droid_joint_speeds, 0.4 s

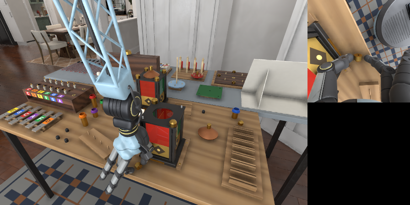R joints 28 29 5 138 -17 9 -150, 465 -175 24, 6 -3 -100, -79 61 -7, 31, tips 0 -28 176, 30 124 157, 0 26 177, -30 122 159. Torso joints 481. Base. Camera 99 -362 541, 81 25 -53, 27 -96 -4

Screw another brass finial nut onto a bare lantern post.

[0.00, 0.00, 0.00, 0.00, 0.00, 0.00, 0.00, 0.84, 0.000, 0.011, 0.000, 0.000, 0.000, 0.000, 0.000, -0.014, 0.000, 0.000, 0.000, 0.000, 0.000, 0.000, 0.000, 0.000]
